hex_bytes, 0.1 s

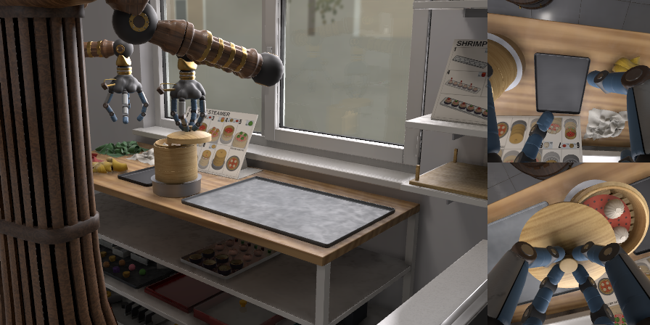R -212 393 2111, 0 100 -1, 29 1 96, 24, tips 0 -22 179, 21 0 179, -1 21 180, -22 -1 179. L -486 389 2297, -1 100 4, -99 0 -17, 80, tips 0 50 179, 144 0 160, 0 -49 179, -146 0 158. Base. Camera 670, 0 25 97, 100 0 0

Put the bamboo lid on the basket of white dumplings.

8FA87680B800800800F4B80080080080080080080080080080080080080080080080580580097D800800800800800800800800800800800800800800800
